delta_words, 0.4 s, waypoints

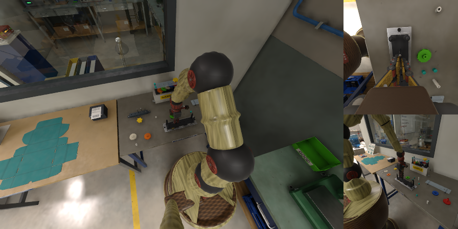R 32 821 462, 1 100 0, -27 0 96, 4. Base. Camera 891, 0 84 54, 100 0 0

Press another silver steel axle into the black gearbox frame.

R down 2 tipaway 0 open 14 B500500500
